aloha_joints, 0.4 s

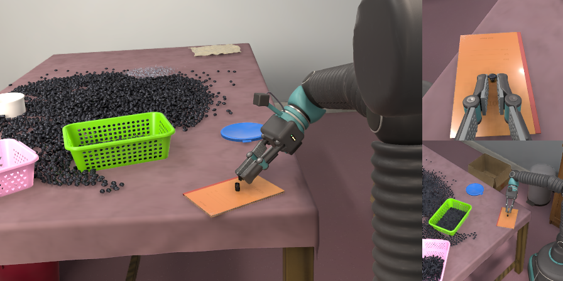R joints 40 2 105 48 98 63, 446 -96 37, 23 77 -59, 96 -29 0, 11. Torso joints 109. Camera -177 614 465, 67 -66 -35, -72 -69 -6
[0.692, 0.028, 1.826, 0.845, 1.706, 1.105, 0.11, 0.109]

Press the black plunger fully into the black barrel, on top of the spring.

[0.677, 0.025, 1.839, 0.851, 1.688, 1.107, 0.07, 0.109]
